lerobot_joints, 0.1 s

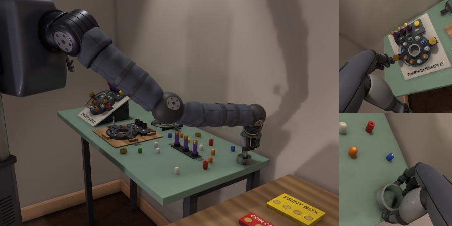R joints 24 43 11 44 66 -65 -66, 520 -592 25, 0 0 -100, 94 35 0, 36, tips 15 10 125, 15 80 125, 6 43 74, -10 40 66, -22 39 59. L joints 38 80 -37 128 63 -65 38, 461 315 273, 1 0 -100, -99 17 -1, 96, tips 15 12 123, 21 -106 124, 4 -106 125, -13 -107 122, -28 -104 102. Torso joints 781. Base. Camera -576 -920 526, 82 49 -29, 52 -86 1
{"right_j1.pos": 24.4, "right_j2.pos": 43.1, "right_j3.pos": 10.7, "right_j4.pos": 44.2, "right_j5.pos": 65.9, "right_j6.pos": -65.1, "right_j7.pos": -65.6, "right_grip.pos": 38, "right_thumb_x.pos": 15.3, "right_thumb_y.pos": 10.3, "right_thumb_z.pos": 124.7, "right_index_x.pos": 15.1, "right_index_y.pos": 79.7, "right_index_z.pos": 125.5, "right_middle_x.pos": 6.1, "right_middle_y.pos": 43.0, "right_middle_z.pos": 74.4, "right_ring_x.pos": -10.1, "right_ring_y.pos": 40.2, "right_ring_z.pos": 65.7, "right_little_x.pos": -21.6, "right_little_y.pos": 39.2, "right_little_z.pos": 59.2, "left_j1.pos": 38.4, "left_j2.pos": 80.4, "left_j3.pos": -37.3, "left_j4.pos": 128.5, "left_j5.pos": 62.8, "left_j6.pos": -65.3, "left_j7.pos": 38.2, "left_grip.pos": 100, "left_thumb_x.pos": 15.1, "left_thumb_y.pos": 12.0, "left_thumb_z.pos": 123.1, "left_index_x.pos": 21.1, "left_index_y.pos": -105.7, "left_index_z.pos": 124.2, "left_middle_x.pos": 4.0, "left_middle_y.pos": -106.2, "left_middle_z.pos": 125.3, "left_ring_x.pos": -12.5, "left_ring_y.pos": -106.9, "left_ring_z.pos": 121.5, "left_little_x.pos": -28.1, "left_little_y.pos": -104.4, "left_little_z.pos": 102.2, "t1.pos": 780.8, "forward.pos": 0.0, "left.pos": 0.0, "turn_left.pos": 0.0}

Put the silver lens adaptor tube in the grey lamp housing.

{"right_j1.pos": 24.4, "right_j2.pos": 43.1, "right_j3.pos": 10.7, "right_j4.pos": 44.2, "right_j5.pos": 65.9, "right_j6.pos": -65.2, "right_j7.pos": -65.6, "right_grip.pos": 19, "right_thumb_x.pos": 16.2, "right_thumb_y.pos": 25.9, "right_thumb_z.pos": 122.8, "right_index_x.pos": 17.0, "right_index_y.pos": 62.6, "right_index_z.pos": 122.6, "right_middle_x.pos": 6.1, "right_middle_y.pos": 43.0, "right_middle_z.pos": 71.5, "right_ring_x.pos": -10.1, "right_ring_y.pos": 40.2, "right_ring_z.pos": 62.7, "right_little_x.pos": -20.6, "right_little_y.pos": 39.2, "right_little_z.pos": 56.2, "left_j1.pos": 38.4, "left_j2.pos": 80.4, "left_j3.pos": -37.3, "left_j4.pos": 128.5, "left_j5.pos": 62.8, "left_j6.pos": -65.3, "left_j7.pos": 38.2, "left_grip.pos": 100, "left_thumb_x.pos": 15.1, "left_thumb_y.pos": 12.0, "left_thumb_z.pos": 123.1, "left_index_x.pos": 21.1, "left_index_y.pos": -105.7, "left_index_z.pos": 124.2, "left_middle_x.pos": 4.0, "left_middle_y.pos": -106.2, "left_middle_z.pos": 125.3, "left_ring_x.pos": -12.5, "left_ring_y.pos": -106.9, "left_ring_z.pos": 121.5, "left_little_x.pos": -28.1, "left_little_y.pos": -104.4, "left_little_z.pos": 102.2, "t1.pos": 780.8, "forward.pos": 0.0, "left.pos": 0.0, "turn_left.pos": 0.0}
